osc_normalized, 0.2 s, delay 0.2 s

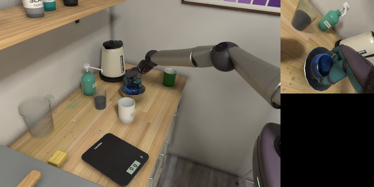R 678 -459 71, -1 -20 -98, 100 -7 0, 51, tips 15 2 125, 15 90 126, 6 45 63, -10 43 55, -22 42 51. Camera 325 434 681, 27 -78 -56, -93 -36 5

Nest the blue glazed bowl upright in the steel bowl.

[0.000, 0.000, -0.017, 0.000, 0.000, 0.000, 0.26, 0.000, 0.000, 0.000, 0.000, 0.000, 0.000, 0.000, 0.000, 0.000, 0.000, 0.000, 0.000, 0.000, 0.000, 0.000]
